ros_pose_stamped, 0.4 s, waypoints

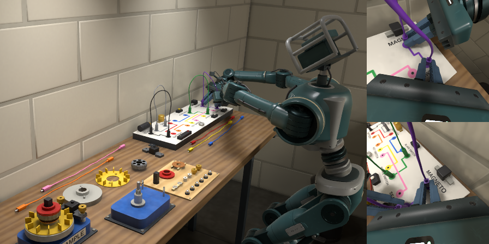R 657 -261 873, 34 70 -63, 90 -43 1, 11. L 575 -259 875, 53 -54 -65, -71 -70 0, 11. Base. Camera -251 1676 1523, 44 -83 -34, -87 -49 6
right_pose: {position: {x: 0.6567, y: -0.2611, z: 0.8735}, orientation: {x: -0.760, y: -0.486, z: -0.367, w: 0.227}}
right_gripper: {position: 0.0106}
left_pose: {position: {x: 0.5748, y: -0.2590, z: 0.8754}, orientation: {x: 0.839, y: -0.350, z: 0.383, w: 0.162}}
left_gripper: {position: 0.0108}
base: {forward: 0.0000, left: 0.0000, turn_left: 0.000}

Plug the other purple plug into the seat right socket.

right_pose: {position: {x: 0.6573, y: -0.2615, z: 0.8538}, orientation: {x: -0.769, y: -0.489, z: -0.348, w: 0.220}}
right_gripper: {position: 0.0000}
left_pose: {position: {x: 0.5742, y: -0.2594, z: 0.8566}, orientation: {x: 0.847, y: -0.352, z: 0.367, w: 0.157}}
left_gripper: {position: 0.0004}
